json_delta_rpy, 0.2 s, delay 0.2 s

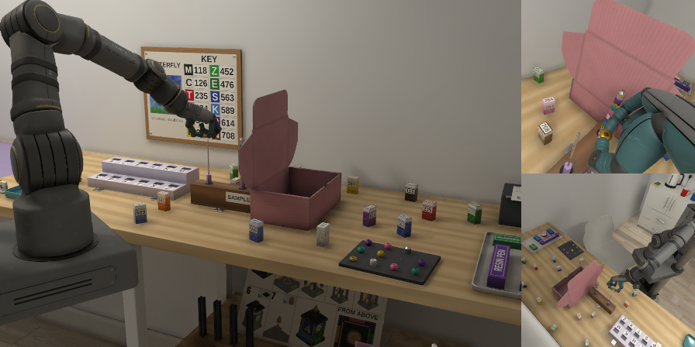R 501 231 182, 31 29 -91, 69 -73 0, 3, tips 15 27 90, 16 48 91, 5 38 53. Base. Camera -170 -1005 498, 54 80 -28, 83 -56 -1

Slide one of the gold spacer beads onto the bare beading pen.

{"arm": {"position": {"x": 6.1, "y": 7.4, "z": -0.6}, "rotation": {"roll": -0.1, "pitch": 0.0, "yaw": -0.3}, "grip": 0.00}}
